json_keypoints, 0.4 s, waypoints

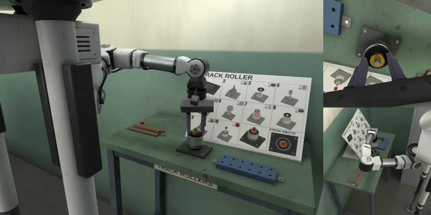R 605 -163 83, 1 -1 -100, -52 86 -1, 39. Base. Camera -85 -439 387, 82 50 -29, 52 -85 0
{"arm": {"points": [604.3, -162.2, 203.1, 620.6, -188.4, 83.4, 590.1, -137.9, 82.8]}, "base": [0.0, 0.0, 0.000]}

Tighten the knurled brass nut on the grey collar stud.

{"arm": {"points": [603.6, -161.9, 203.1, 617.7, -176.0, 83.4, 591.8, -149.7, 82.9]}, "base": [-0.6, 0.3, 0.000]}
